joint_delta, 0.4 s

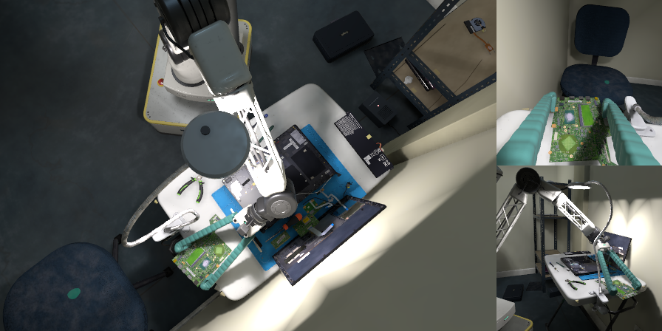R joints -36 27 105 110 -63 125, 935 205 18, 60 -60 -53, -71 -70 -1, 124. Torso joints 11. Camera 760 383 1074, -17 -3 -98, -12 99 -1

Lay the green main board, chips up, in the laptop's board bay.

R496490491511491481492
